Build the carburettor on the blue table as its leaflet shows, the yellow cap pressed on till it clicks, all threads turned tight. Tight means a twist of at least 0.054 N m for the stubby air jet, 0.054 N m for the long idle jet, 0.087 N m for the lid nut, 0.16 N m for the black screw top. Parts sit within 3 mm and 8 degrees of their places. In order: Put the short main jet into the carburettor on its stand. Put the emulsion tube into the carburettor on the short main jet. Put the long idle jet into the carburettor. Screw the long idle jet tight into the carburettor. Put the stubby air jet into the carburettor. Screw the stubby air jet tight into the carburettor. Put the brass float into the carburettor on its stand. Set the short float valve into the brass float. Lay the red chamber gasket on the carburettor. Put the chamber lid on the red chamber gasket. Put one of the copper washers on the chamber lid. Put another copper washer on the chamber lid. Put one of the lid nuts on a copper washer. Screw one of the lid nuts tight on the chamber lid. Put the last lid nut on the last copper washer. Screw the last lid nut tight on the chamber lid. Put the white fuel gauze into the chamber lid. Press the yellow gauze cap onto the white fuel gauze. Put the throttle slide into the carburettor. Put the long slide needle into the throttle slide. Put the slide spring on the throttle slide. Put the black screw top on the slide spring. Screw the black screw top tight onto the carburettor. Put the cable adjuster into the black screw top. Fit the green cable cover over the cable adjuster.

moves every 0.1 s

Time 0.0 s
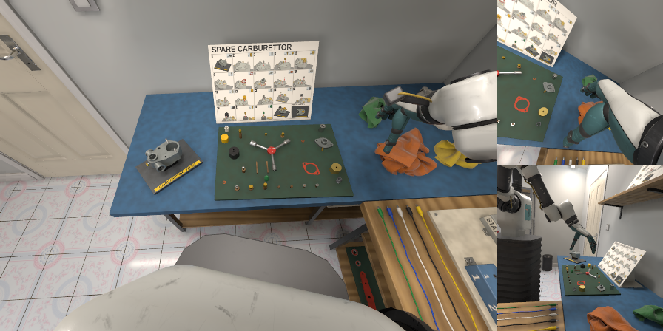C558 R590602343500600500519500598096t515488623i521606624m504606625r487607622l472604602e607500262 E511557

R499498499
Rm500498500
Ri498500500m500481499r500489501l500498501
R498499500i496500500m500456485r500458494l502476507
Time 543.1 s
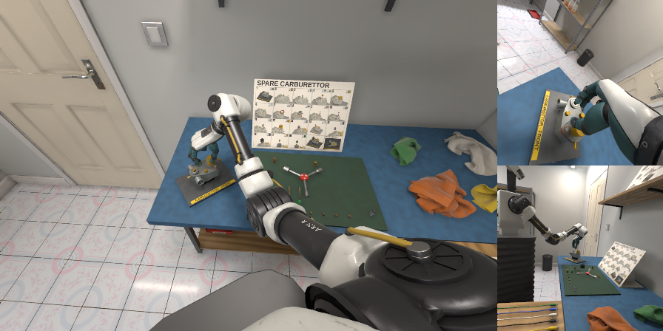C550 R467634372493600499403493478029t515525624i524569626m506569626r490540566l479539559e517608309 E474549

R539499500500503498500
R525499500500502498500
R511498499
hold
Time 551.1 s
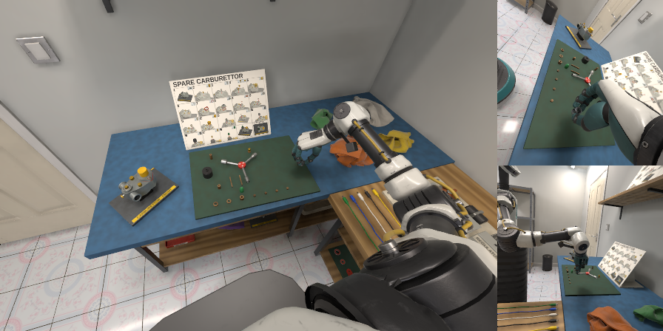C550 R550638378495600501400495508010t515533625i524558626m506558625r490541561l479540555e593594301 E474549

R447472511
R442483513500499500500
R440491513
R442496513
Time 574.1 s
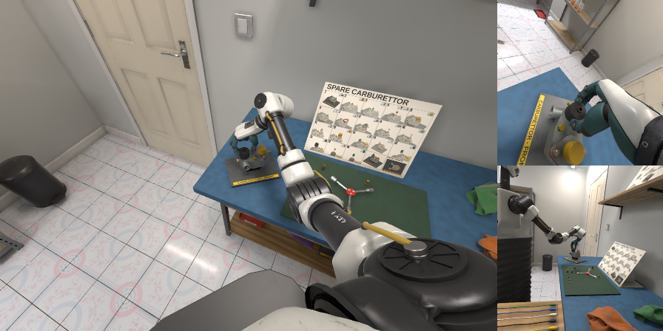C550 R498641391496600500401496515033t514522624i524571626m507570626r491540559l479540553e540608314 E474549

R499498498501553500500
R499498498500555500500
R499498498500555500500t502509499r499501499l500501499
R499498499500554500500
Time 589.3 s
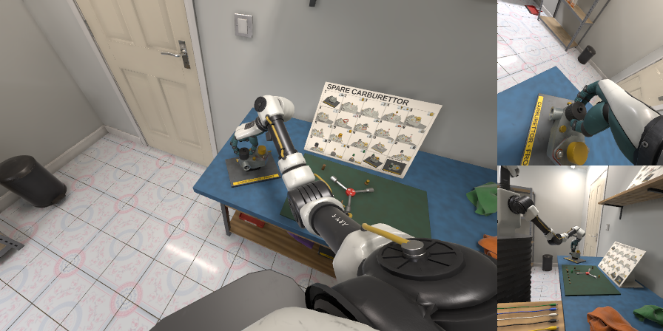C550 R498641391495600501403495522033t514521624i524570626m507570626r491540559l479540553e540610312 E474549

R499498498500555500500
R499497498500555500500
R499497498500555499500t503510498m500495498r499501499l500501499
R499498498500554499500
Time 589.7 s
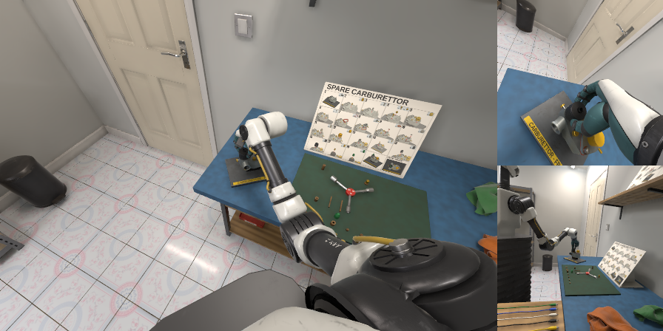C550 R498641391496600503445495584033t514522624i524570626m506570626r490541557l478541552e533620297 E474549

R499498498500554499500
R499498498500555499500r500501499l500500499
R498498499500556498500
R498498499500557498500
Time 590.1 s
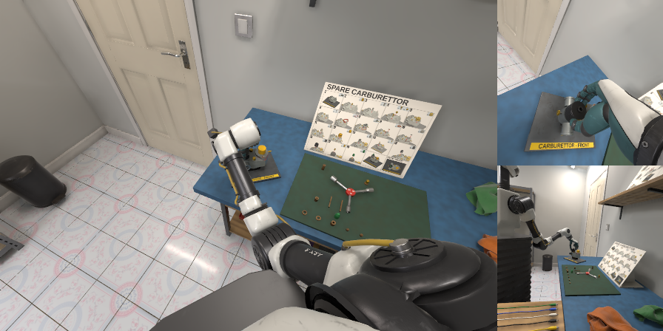C550 R499642391500600505519495598033t515522624i524570626m506570625r490542556l478542551e516620292 E474549

R498498499499557499500
R498498499499556499500
R498497499499554499500
R498497499499549499500
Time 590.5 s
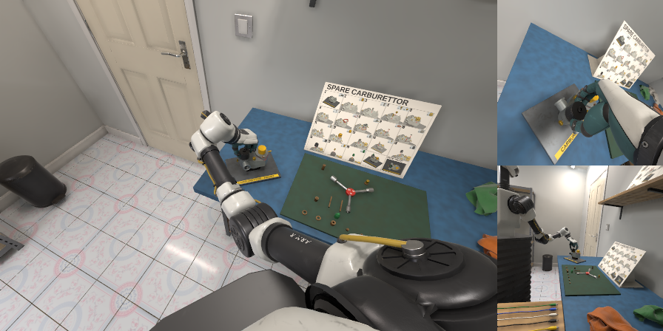C550 R498642391503600503582496557033t514521624i524570626m506570625r490542556l478542551e505608301 E474549

R499497499499544499500
R499497499499532499500t502505499i499497499m500497499
R499497498499517499500t501500500i501500500m500499500
Rt501498500i500502500m500502500
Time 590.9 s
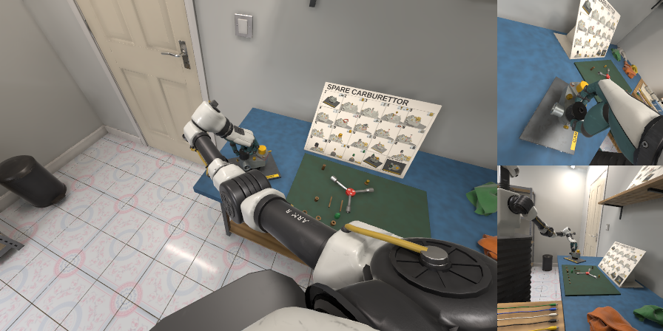C550 R498642391505600502599495515034t514521624i524570625m506571625r490542556l478542551e501594312 E474549

R500497498499501500500t501496500i500504500m500504500
hold
R500498498t500498500i500504500
Rm500501500r500498503l500499501
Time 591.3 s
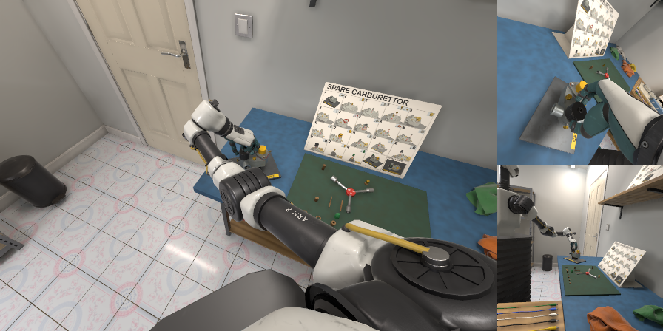C550 R499641391505600501599495514042t515518624i524574626m506575625r490542556l478542551e501594312 E474549

Rt500501500r500498506l501498505
Rt500501500i499500500l500498504
R499498498500492500500l501499506
R499498498500477500500r500500502
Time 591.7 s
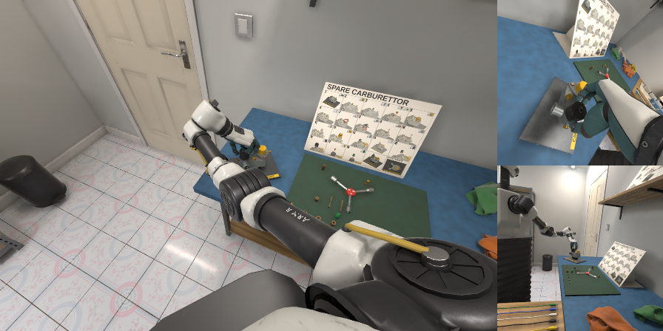C550 R498641391505600501598495517042t515518624i524576626m506575625r490540562l478540556e501595311 E474549

R500499498500464500500r500500502l501499504
R501498498501454500500r500500502l500500502
R500498498501449500500r500500502
R500498498501446500500r500500502
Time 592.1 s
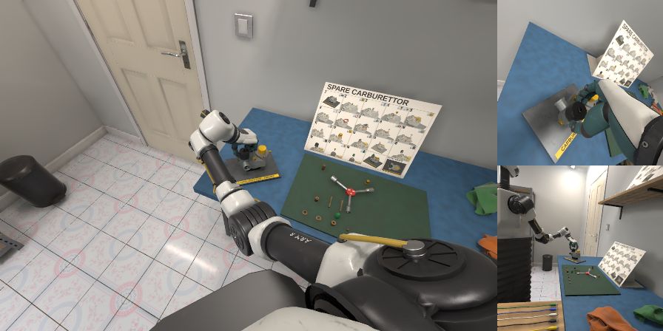C550 R498642391503600503571496570042t515518624i523575626m506575625r490540564l478539559e507612298 E474549

R500498499501445500500r500500502
R501498499501443500500
R500498499501444500500
R500498499500444500500
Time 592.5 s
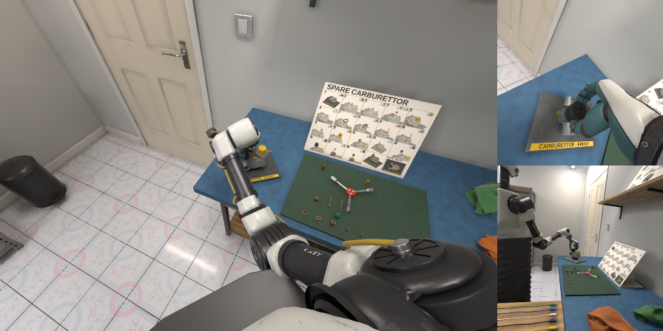C550 R498641391500600505502495600042t515518624i523575626m506575625r490540566l478539559e519621292 E474549

R500498499500445500500
R500498499500446500500
R499498499500446501500
R499498499499445501500
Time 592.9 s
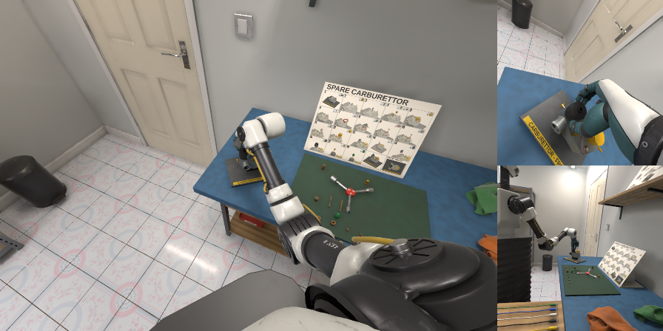C550 R498642391498600504432495573042t515518624i523575626m506575625r490540566l478539559e536619300 E474549

R500498499499444501500t500504500i500495500m500495500
R500497499499446501500
R500497499499450501500t500504500i500494500m500495500
R499497499499456501500t500499500i500494500m500495500
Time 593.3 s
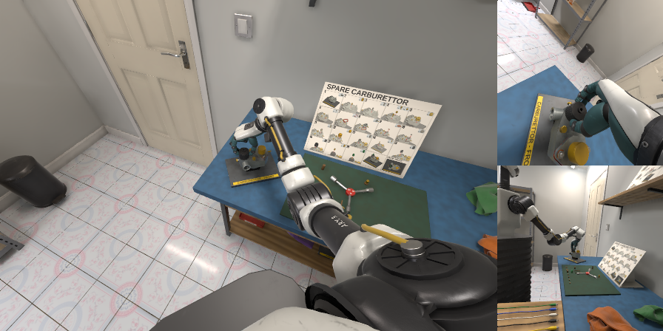C550 R498642391496600501400496507036t515520624i523571626m506571626r490540566l478539559e538607315 E474549

R499497499499464501500t500501500i500499500m500499500
R500497499500470500500t500506499i500498499m500498499r500500499l501500499
R501497498500476500500t499511498i500497498m500498498r500500497l501500497
R500497497500486500500
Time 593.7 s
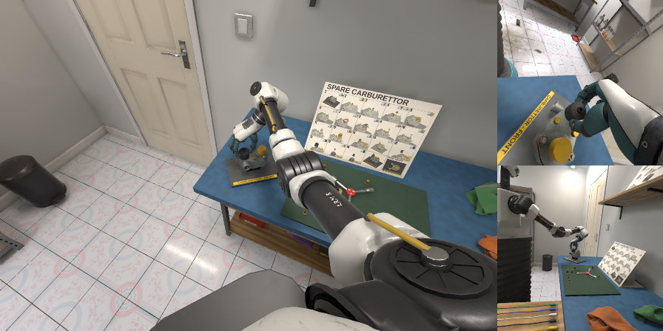C550 R498642391495600498407495464034t516521624i524571625m506570625r490540565l479540558e531591326 E474549

R500497497500498500500i499494499m500496499r500500497
R500497498500513499500t500509499r500500497l500500498
R500497498500523499500l500500498
R500497498500529500500t502506499i500496499m500497499r500500497l500500498
